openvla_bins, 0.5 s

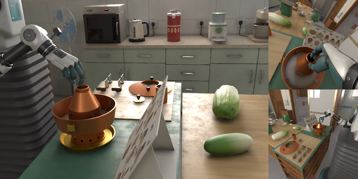R -220 -33 1008, 22 84 50, 88 4 -46, 22, tips 15 28 124, 23 65 125, 6 65 125, -10 41 63, -22 39 57. Base. Camera 567, -4 -93 -36

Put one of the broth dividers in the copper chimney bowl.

129 123 126 128 128 128 57 128 128 128 128 128 128 128 128 128 128 128 129 129 128 129 128 128 128
